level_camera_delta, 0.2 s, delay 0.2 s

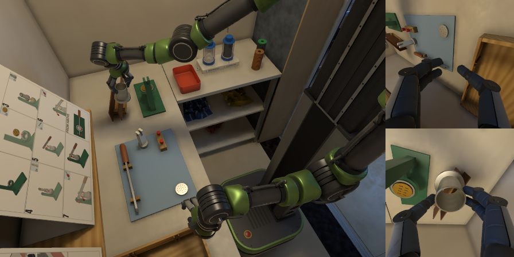R -364 776 846, -19 98 4, -76 -12 -64, 48, tips 0 -33 145, 12 32 147, -12 32 147. L -29 795 248, -37 80 46, 22 56 -80, 28, tips 0 23 145, 12 -22 147, -12 -22 147. Base. Camera 993, -2 80 60, 100 2 0

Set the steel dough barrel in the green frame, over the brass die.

R570509594500448482485t500516497i500487497m500487497 L500500500500500500501t500500500i500500500m500500500 B500500500
